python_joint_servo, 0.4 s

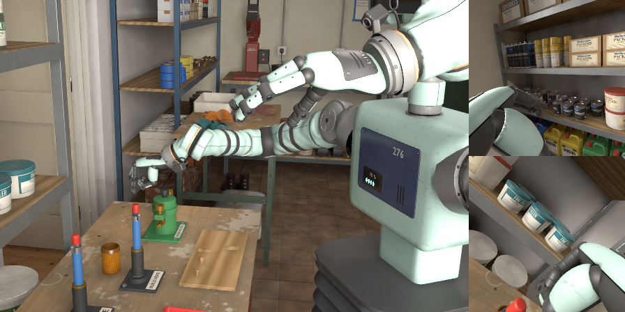R joints 16 67 -11 116 48 -88 95, 497 -435 259, 32 -10 -94, 79 -51 33, 0, tips 22 40 69, 14 45 106, 5 37 64. L joints 16 123 14 113 107 -45 97, 465 306 610, 53 -52 -68, -83 -47 -29, 81, tips 13 10 103, 18 -89 104, 3 -89 105. Torso joints 334. Base. Camera 676 786 719, -32 -90 -29, -94 33 3
right.servo_j([0.275, 1.171, -0.184, 2.027, 0.831, -1.534, 1.657])
right.gripper.move(0.000)
right.move_thumb(0.022, 0.040, 0.069)
right.move_index(0.014, 0.045, 0.106)
right.move_middle(0.005, 0.037, 0.064)
left.servo_j([0.277, 2.153, 0.236, 1.968, 1.862, -0.778, 1.701])
left.gripper.move(0.081)
left.move_thumb(0.013, 0.010, 0.103)
left.move_index(0.018, -0.089, 0.104)
left.move_middle(0.003, -0.089, 0.105)
torso.move(0.334)
base.move(0.000, 0.000, 0.000)

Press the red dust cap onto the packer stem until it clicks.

right.servo_j([0.266, 1.167, -0.202, 2.020, 0.803, -1.511, 1.663])
right.move_thumb(0.017, 0.037, 0.067)
right.move_index(0.014, 0.040, 0.104)
right.move_middle(0.006, 0.037, 0.062)
